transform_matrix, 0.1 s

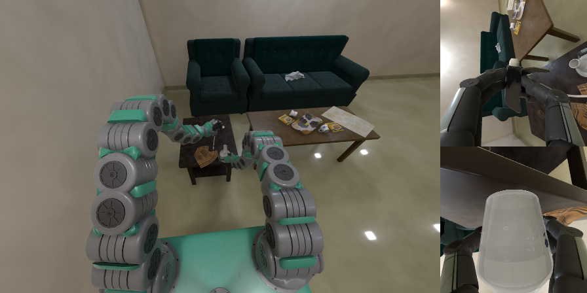R 786 -121 35, 74 37 -56, -44 90 0, 58, tips 0 -39 145, 12 38 146, -12 33 146. L 767 -80 383, 62 -70 -37, -35 18 -92, 19, tips 0 18 145, 12 -17 146, -12 -18 146. Camera 27 -8 1038, 65 -7 -76, -11 -99 0
right matrix: -0.500 -0.441 0.745 0.786 -0.248 0.897 0.365 -0.121 -0.830 -0.002 -0.558 0.035; gripper: 0.058; thumb: 0.000 -0.039 0.145; index: 0.012 0.038 0.146; middle: -0.012 0.033 0.146
left matrix: -0.707 -0.346 0.617 0.767 -0.695 0.177 -0.697 -0.080 0.131 -0.921 -0.366 0.383; gripper: 0.019; thumb: 0.000 0.018 0.145; index: 0.012 -0.017 0.146; middle: -0.012 -0.018 0.146

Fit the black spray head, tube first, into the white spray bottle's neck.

right matrix: -0.500 -0.441 0.745 0.786 -0.250 0.897 0.364 -0.121 -0.829 -0.004 -0.559 0.034; gripper: 0.043; thumb: 0.000 -0.013 0.139; index: 0.012 0.008 0.139; middle: -0.012 0.021 0.144
left matrix: -0.829 -0.167 0.534 0.760 -0.550 0.066 -0.832 -0.115 0.104 -0.984 -0.146 0.393; gripper: 0.004; thumb: 0.000 -0.005 0.133; index: 0.012 0.002 0.139; middle: -0.012 -0.001 0.139
